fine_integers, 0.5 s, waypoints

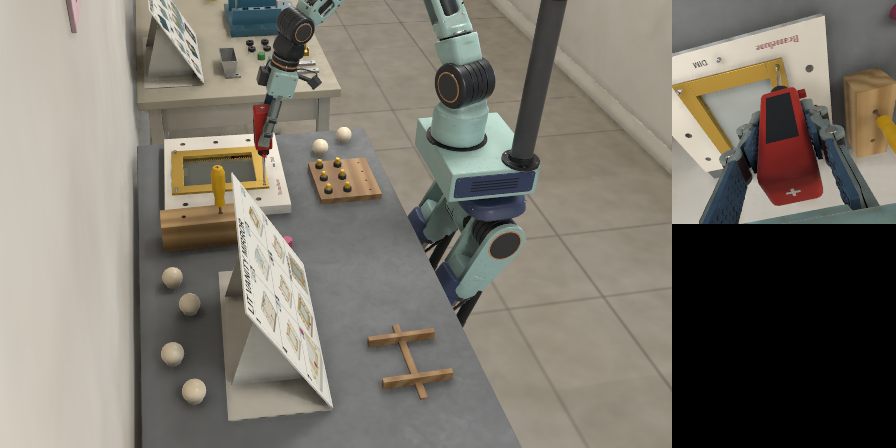R 496 -86 185, 28 -1 -96, 0 100 -1, 41. Base. Camera 698 1521 1109, -19 -78 -59, -98 21 3
49623,-8607,18480,30,28610,-108,4114,0,0,0

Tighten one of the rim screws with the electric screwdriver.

49712,-8613,18481,88,28600,-114,3163,-4,-1,-1
